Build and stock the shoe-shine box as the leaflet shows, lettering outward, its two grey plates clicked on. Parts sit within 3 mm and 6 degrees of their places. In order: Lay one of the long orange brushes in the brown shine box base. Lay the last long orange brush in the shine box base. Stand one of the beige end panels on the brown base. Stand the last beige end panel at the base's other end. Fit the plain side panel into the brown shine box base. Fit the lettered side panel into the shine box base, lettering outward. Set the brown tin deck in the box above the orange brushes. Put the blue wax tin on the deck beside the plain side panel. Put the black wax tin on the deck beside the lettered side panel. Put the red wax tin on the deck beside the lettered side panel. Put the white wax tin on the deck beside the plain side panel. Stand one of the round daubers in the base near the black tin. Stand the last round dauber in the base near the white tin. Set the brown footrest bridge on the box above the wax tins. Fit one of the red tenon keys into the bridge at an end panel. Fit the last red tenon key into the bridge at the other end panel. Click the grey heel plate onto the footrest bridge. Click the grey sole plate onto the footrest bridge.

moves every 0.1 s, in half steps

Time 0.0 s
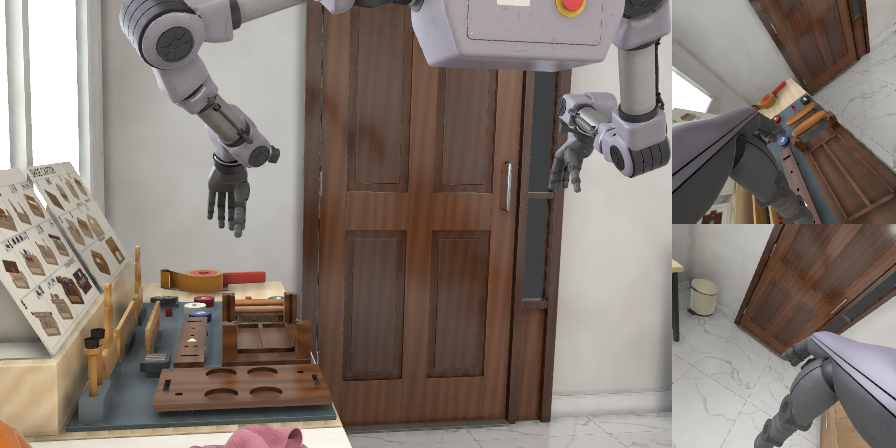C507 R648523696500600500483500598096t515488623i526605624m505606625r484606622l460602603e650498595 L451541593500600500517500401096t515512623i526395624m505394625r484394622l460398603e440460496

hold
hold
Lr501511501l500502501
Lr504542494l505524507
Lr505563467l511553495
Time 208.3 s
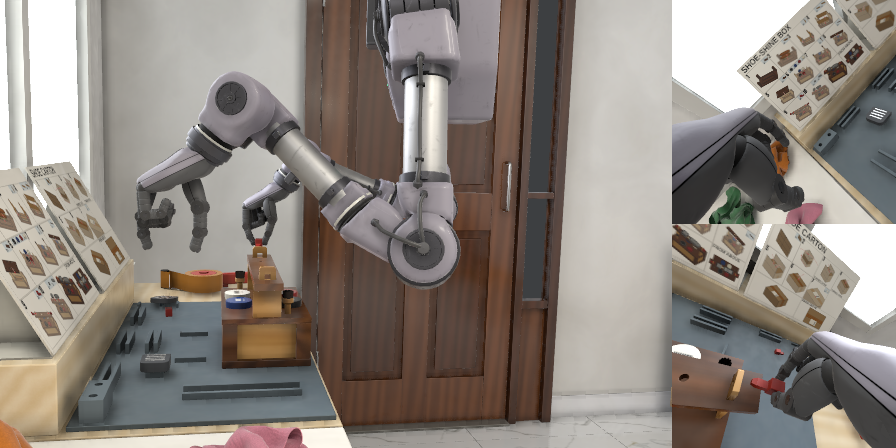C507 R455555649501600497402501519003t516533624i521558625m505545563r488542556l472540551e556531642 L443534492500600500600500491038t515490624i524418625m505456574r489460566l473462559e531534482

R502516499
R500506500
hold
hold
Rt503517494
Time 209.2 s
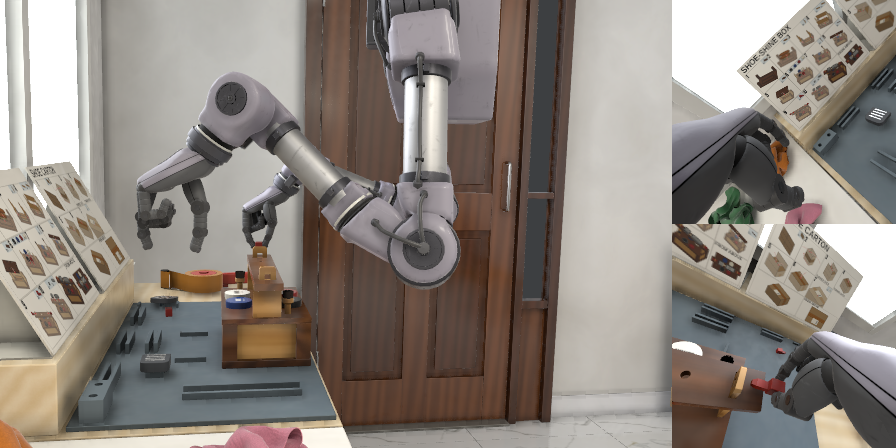C507 R456557648501600497401502517003t515533624i521558625m505545563r488542556l472540551e557532641 L443534493500600500600500491038t515490624i524418625m505456574r489460566l473462559e531534482

R501506494502484499500
R499504493501486502500
hold
R500502500500498500500
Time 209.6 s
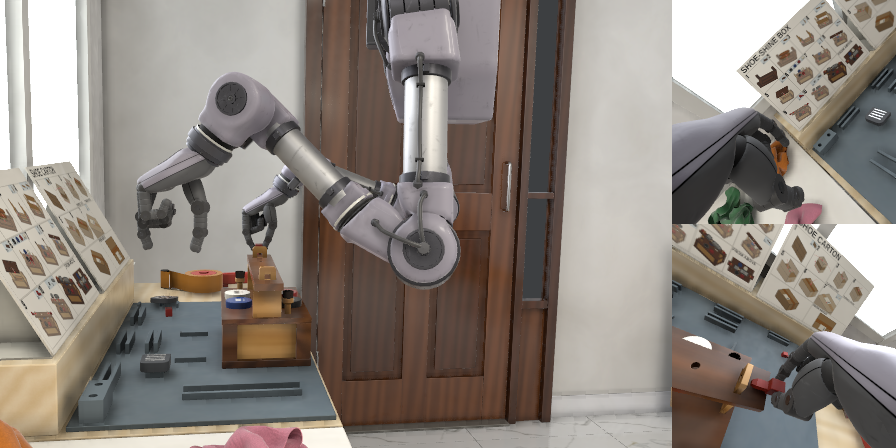C507 R456558647501600499400501508003t515533624i521558625m505545563r488542556l472540551e557531642 L443534493500600500600500491038t515490624i524418625m505456574r489460566l473462559e531534482

hold
R500500500
hold
hold
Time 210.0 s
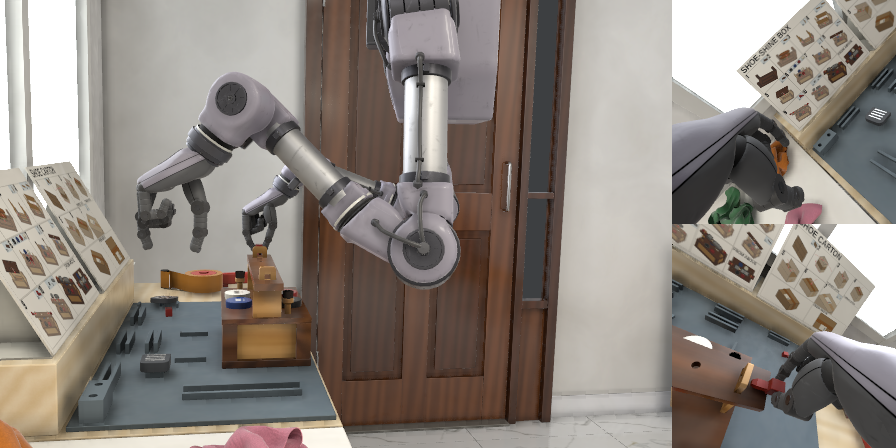C507 R456558647501600499400502508003t515533624i521558625m505545563r488542556l472540551e557531642 L443534493500600500600500491038t515490624i524418625m505456574r489460566l473462559e531534482

hold
R500500497498502501500
R501502494500504503500
R502502493501504502500
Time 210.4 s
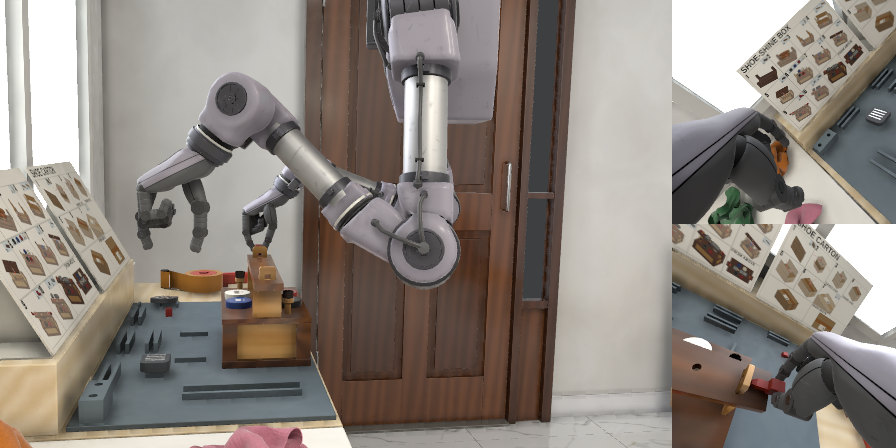C507 R456558647500600498400501509003t515533624i521558625m505545563r488542556l472540551e558532640 L443534493500600500600500491038t515490624i524418625m505456574r489460566l473462559e531534482

R501502492
R501500492
R501500492
R503500490
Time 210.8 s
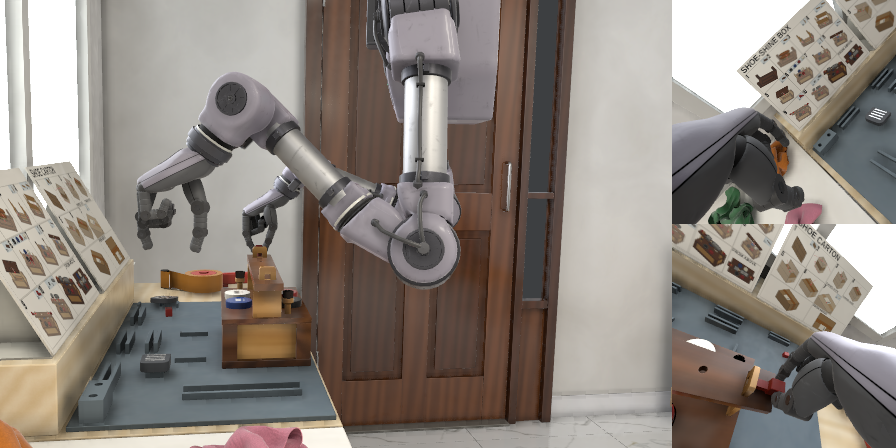C507 R456558645500600499401500510003t515533624i521558625m505545563r488542556l472540551e557533636 L443534493500600500600500491038t515490624i524418625m505456574r489460566l473462559e531534482

R503500490
R501500492
R501500492
hold
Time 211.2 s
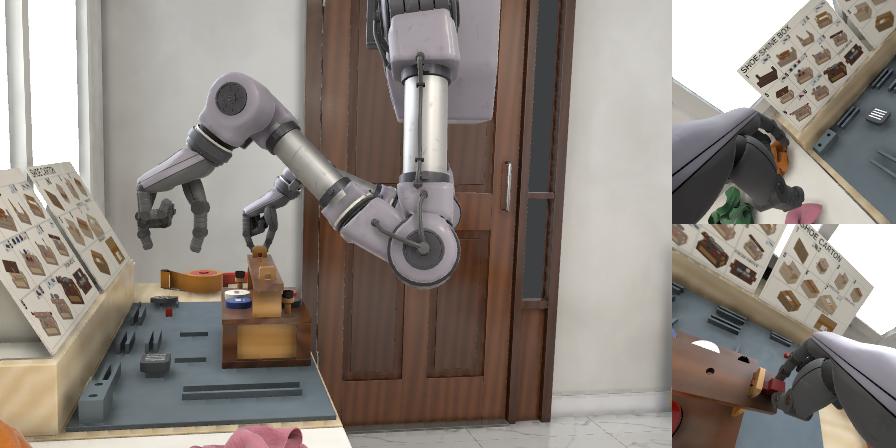C507 R456558643500600499400500510003t515533624i521558625m505545563r488542556l472540551e557534632 L443534493500600500600500491038t515490624i524418625m505456574r489460566l473462559e531534482

hold
hold
R501500494494500499500
R503500488490500500500
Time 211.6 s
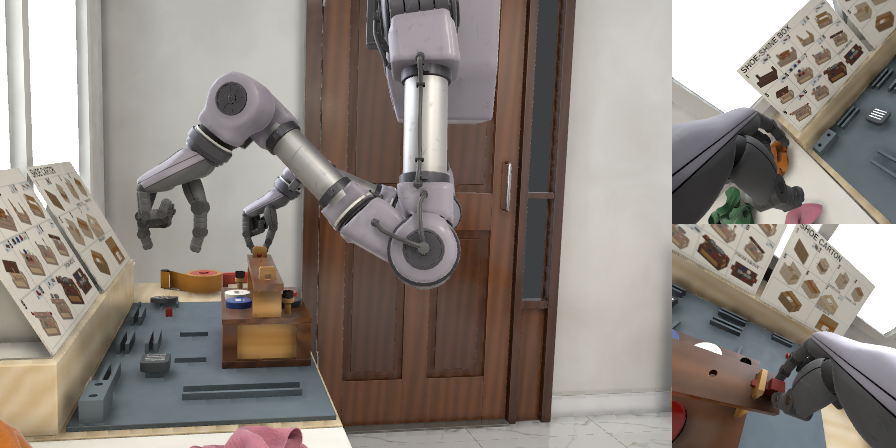C507 R456559642500600496400501510003t515533624i521558625m505545563r488542556l472540551e557534632 L443534493500600500600500491038t515490624i524418625m505456574r489460566l473462559e531534482

R503500488
R501500489497500500500
R500500490
R501500494
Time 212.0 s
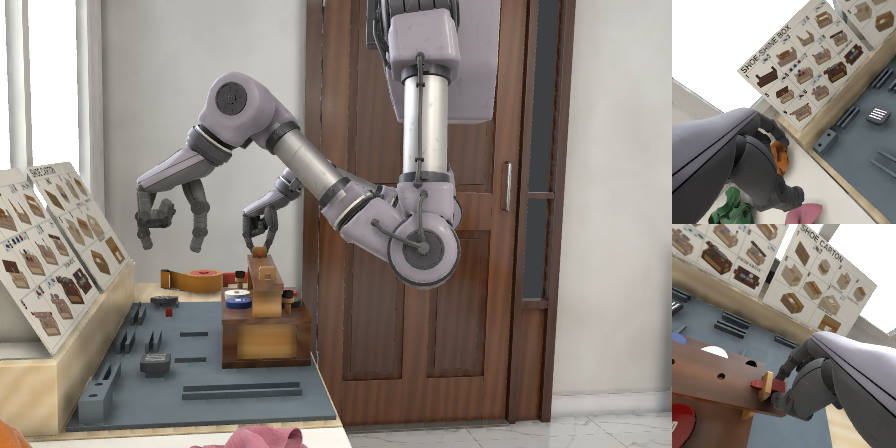C507 R457559640500600494400501510003t515533624i521558625m505545563r488542556l472540551e557534630 L443534493500600500600500491038t515490624i524418625m505456574r489460566l473462559e531534482

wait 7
Rt502508498i499491497
R500502497t499500500i500499500
Rt500499500i500501500
hold
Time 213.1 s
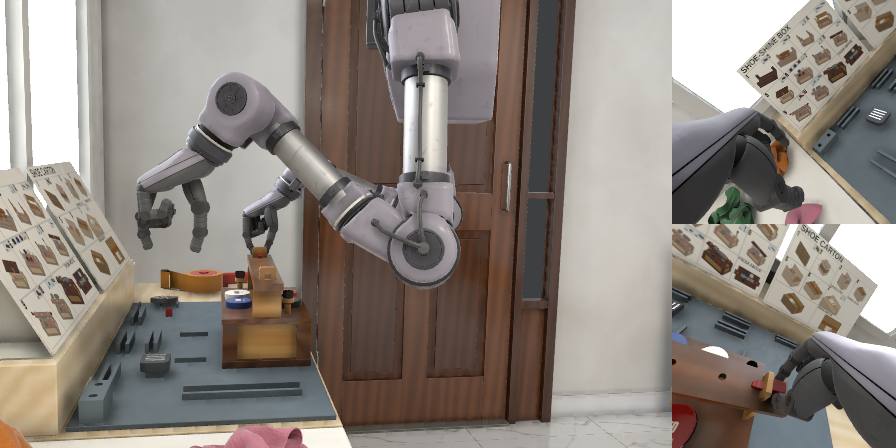C507 R457559639500600494400501510005t514532624i522559626m505545563r488542556l472540551e557534629 L443534493500600500600500491038t515490624i524418625m505456574r489460566l473462559e531534482

Rt501500500i500501500
Rt501499500
Rt501495500i501505500m500500501
Rt501493500i501507500m500499505r500498505l500499504
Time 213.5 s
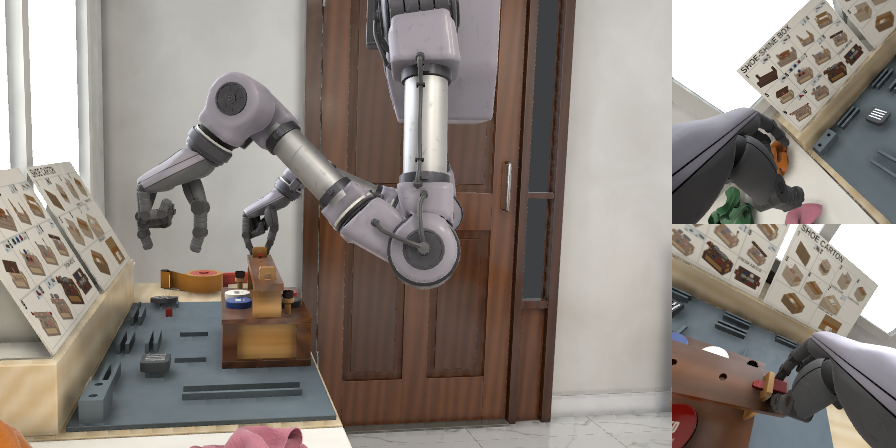C507 R457559639500600494400501510007t515531624i522561626m505545563r488542556l472540551e557534629 L443534493500600500600500491038t515490624i524418625m505456574r489460566l473462559e531534482

Rt501500500i500501500m500500506r500497506
R501492502t500499500i500501500m500500506r500498506l500499504
R501480502t500497500i501504500m500500506r500500505l500499504
R494462502t500492500i501508500m500499505l500499504
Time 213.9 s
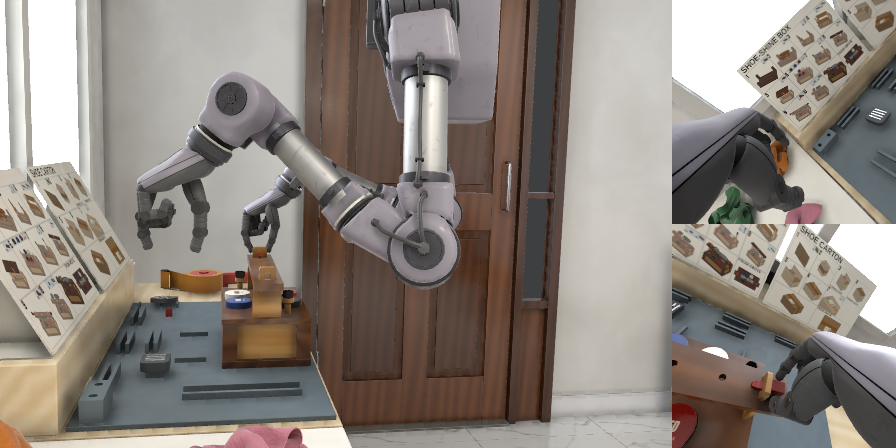C507 R457557639500600494400501510013t515527624i522566626m505544571r489540563l473539556e557534630 L443534493500600500600500491038t515490624i524418625m505456574r489460566l473462559e531534482

R487448503t500493500i501508500r500500503l500499503
R469458512500496500500l500499502
R448482521503494500500m500500501
R432512526503494500500
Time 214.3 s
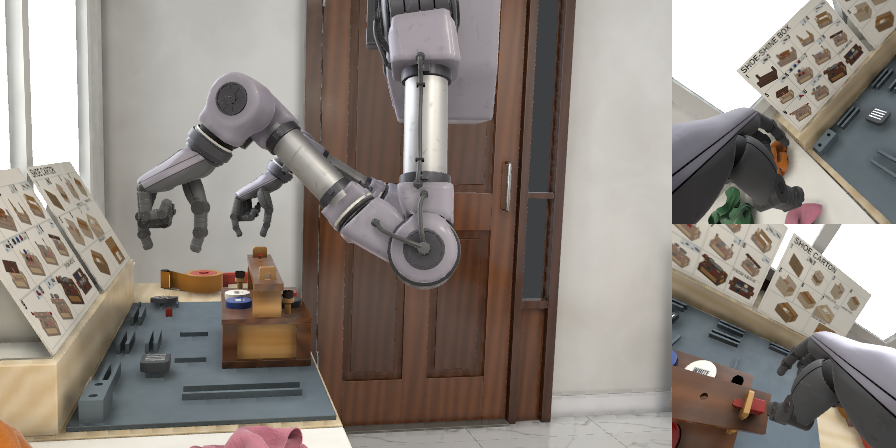C507 R450549642500600495400501508023t515520624i523573626m505543574r489540566l473538559e548534636 L443534493500600500600500491038t515490624i524418625m505456574r489460566l473462559e531534482

R421536529503492500500
R420552531503492500500
R418562532501492502500
R424564530502492503500
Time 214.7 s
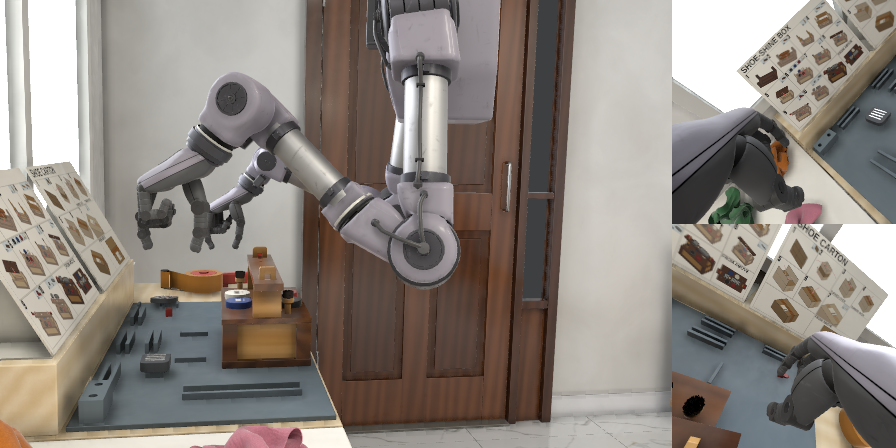C507 R433559649501600496400501501024t515520624i523574626m505543574r489540566l473538559e533534639 L443534493499600500600501491038t515490624i524418625m505456574r489460566l473462559e531534482

R427568530502492503500
R426572529502494503500
R424574527504494502500
R429572526504494502500
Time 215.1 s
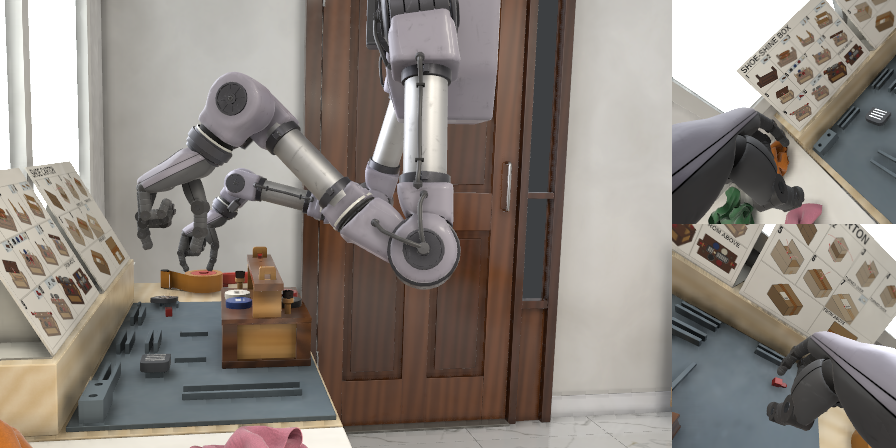C507 R417574656500600498400500496024t515520624i523574626m505543574r489540566l473538559e518532638 L443534493499600500600501491038t515490624i524418625m505456574r489460566l473462559e531534482

R432574526502494503500
R437568524502494503500
R445562521503494500500
R458548515503496500500
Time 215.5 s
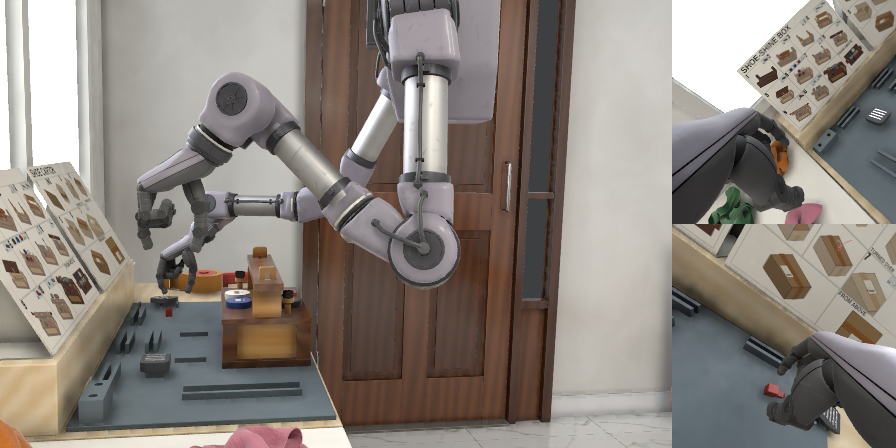C507 R403589661500600499400500491024t515520624i523574626m505543574r489540566l473538559e501525638 L443534493499600500600501491038t515490624i524418625m505456574r489460566l473462559e531534482

R473530508
R490516503501498502500
hold
hold
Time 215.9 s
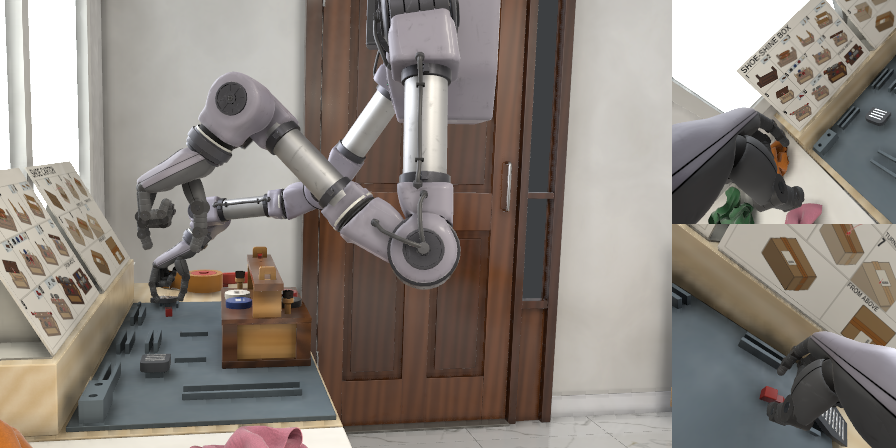C507 R399593662500600499401500490024t515520624i523574626m505543574r489540566l473538559e495522637 L443534493499600500600501491038t515490624i524418625m505456574r489460566l473462559e531534482

R500502500
hold
hold
hold
